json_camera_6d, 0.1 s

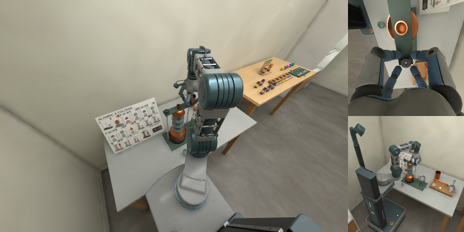R 97 -95 722, 0 66 75, 36 -70 62, 42, tips 0 -31 157, 30 0 157, 0 30 157, -30 0 157. Base. Camera 838, 0 -67 -75
{"arm": {"position": [0.097, -0.095, 0.722], "rotation": [-0.935, -0.268, 0.234, 0.356, -0.698, 0.622], "gripper": 0.042, "thumb": [0.000, -0.031, 0.157], "index": [0.030, 0.000, 0.157], "middle": [0.000, 0.030, 0.157], "ring": [-0.030, 0.000, 0.157]}, "base": [0.000, 0.000, 0.000]}

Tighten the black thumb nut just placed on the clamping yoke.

{"arm": {"position": [0.097, -0.095, 0.722], "rotation": [-0.993, 0.087, -0.082, -0.120, -0.741, 0.661], "gripper": 0.042, "thumb": [0.000, -0.030, 0.157], "index": [0.031, 0.000, 0.157], "middle": [0.000, 0.030, 0.157], "ring": [-0.030, 0.000, 0.157]}, "base": [0.000, 0.000, 0.000]}
